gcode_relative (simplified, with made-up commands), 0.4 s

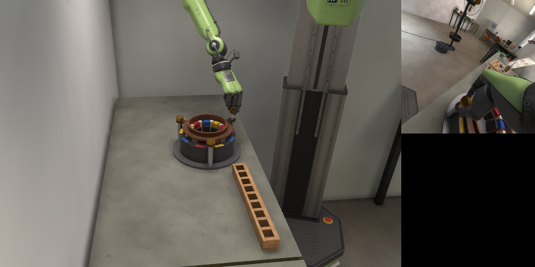R 269 -298 135, -1 2 -100, 79 61 1, 11, tips 15 29 124, 15 65 125, 6 45 62, -10 43 56. Base. Camera 1453 -149 725, -84 -19 -50, -23 97 2

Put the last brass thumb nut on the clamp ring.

G91 G1 X-0.1 Y0.0 Z-2.0 A0.0 B0.0 C0.0 S0.0
